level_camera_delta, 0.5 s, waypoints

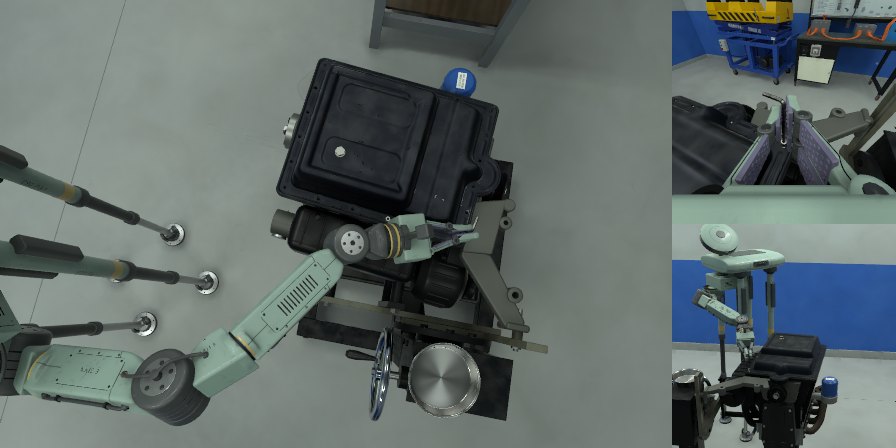R 248 866 130, 95 30 13, 14 0 -99, 4. Camera 1885, 0 99 17, 100 0 0

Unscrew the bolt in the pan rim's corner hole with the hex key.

R502499496501440500496
